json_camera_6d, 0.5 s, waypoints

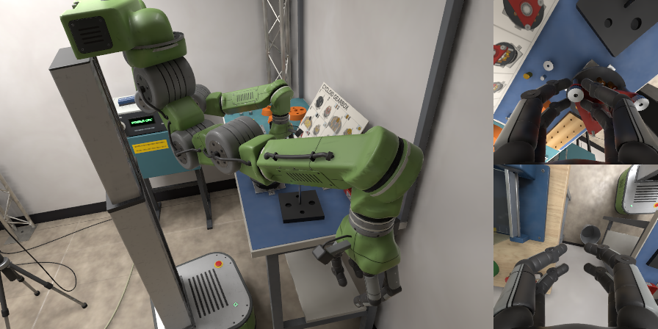R 192 206 519, 10 82 56, -38 -48 79, 25, tips 18 -20 146, 18 21 146, -18 21 146, -18 -20 147. L 137 -34 1173, 10 82 56, -68 47 -57, 15, tips 19 16 147, 18 -15 147, -18 -15 147, -18 15 147. Base. Camera 759, -11 -82 -56
{"right": {"position": [0.192, 0.206, 0.519], "rotation": [-0.917, 0.297, -0.265, -0.384, -0.484, 0.786], "gripper": 0.025, "thumb": [0.018, -0.020, 0.146], "index": [0.018, 0.021, 0.146], "middle": [-0.018, 0.021, 0.146], "ring": [-0.018, -0.020, 0.147]}, "left": {"position": [0.137, -0.034, 1.173], "rotation": [0.727, 0.321, -0.607, -0.679, 0.468, -0.566], "gripper": 0.015, "thumb": [0.019, 0.016, 0.147], "index": [0.018, -0.015, 0.147], "middle": [-0.018, -0.015, 0.147], "ring": [-0.018, 0.015, 0.147]}, "base": [0.000, 0.000, 0.000]}

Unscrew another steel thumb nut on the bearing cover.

{"right": {"position": [0.192, 0.206, 0.519], "rotation": [-0.917, 0.296, -0.266, -0.384, -0.485, 0.786], "gripper": 0.025, "thumb": [0.018, -0.020, 0.146], "index": [0.018, 0.021, 0.146], "middle": [-0.018, 0.021, 0.146], "ring": [-0.018, -0.020, 0.146]}, "left": {"position": [0.137, -0.033, 1.175], "rotation": [0.763, 0.291, -0.577, -0.637, 0.490, -0.595], "gripper": 0.000, "thumb": [0.019, 0.005, 0.147], "index": [0.018, -0.004, 0.147], "middle": [-0.018, -0.005, 0.147], "ring": [-0.018, 0.006, 0.147]}, "base": [0.000, 0.000, 0.000]}
